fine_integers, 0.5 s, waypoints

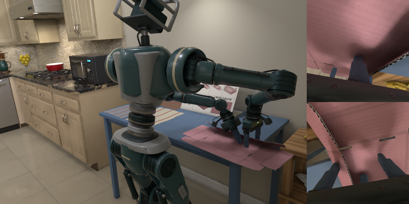R 393 -323 835, 2 0 -100, -100 9 -2, 91. L 395 -261 818, 0 -55 -84, 100 0 0, 0. Base. Camera -673 -778 1374, 65 70 -28, 72 -69 -7
39325,-32292,83507,-21139,23068,-202,9075,39538,-26106,81820,18953,18919,-5678,0,0,0,0

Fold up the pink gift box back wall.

38830,-32379,82532,-21359,23303,261,9000,39431,-25966,81138,19046,19038,-5652,38,-13,2,0
